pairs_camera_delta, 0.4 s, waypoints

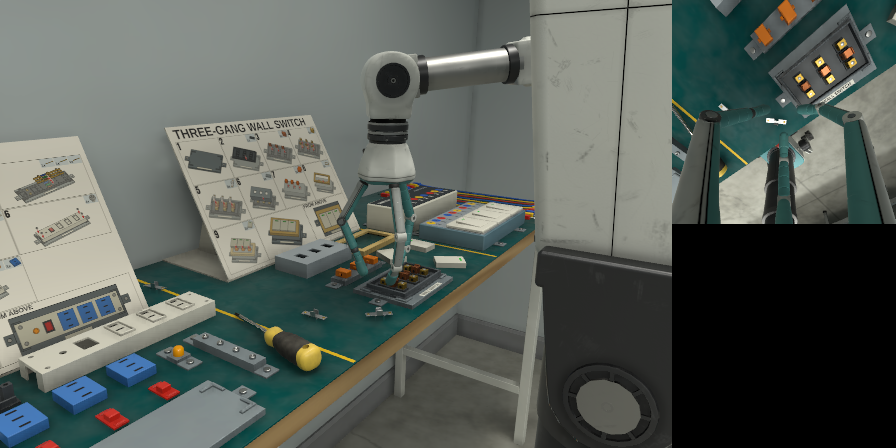R 75 74 836, 0 96 27, 97 7 -24, 47, tips 0 -31 200, 26 14 199, -26 15 199. Base. Camera 359, 1 -96 -27

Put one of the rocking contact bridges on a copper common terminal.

position x=+0 y=+2 z=-8 rotation rx=-0.1 ry=+5.3 rz=+1.5 grip=-1 thumb thumb_x=+0 thumb_y=+3 thumb_z=+0 index index_x=-1 index_y=+0 index_z=+0 middle middle_x=+2 middle_y=-1 middle_z=+0 | base forward=+0 left=+0 turn_left=+0.0
